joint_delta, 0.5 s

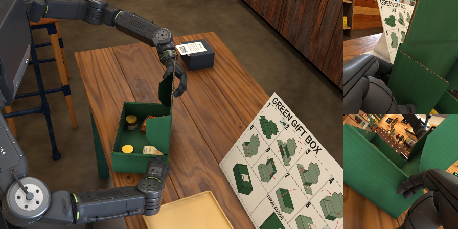R joints 38 49 -57 77 131 -55 -92, 504 -177 824, 8 47 -88, 16 87 47, 61, tips 12 2 104, 20 76 105, 5 77 105, -8 33 55, -18 33 50. L joints 61 44 -73 80 131 -43 -4, 557 83 947, -38 -76 -53, -90 45 0, 27, tips 12 -21 104, 19 -62 105, 3 -59 105, -10 -58 103, -23 -60 92. Torso joints 732. Base. Camera 498 -998 1759, 5 76 -64, 100 -4 3

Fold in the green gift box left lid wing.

R501501500501499500501501i500500500m500501501r500500501l500500500 L488518518488514472475527t501514500i499490500m501488501r500489499l500489500 B500500500
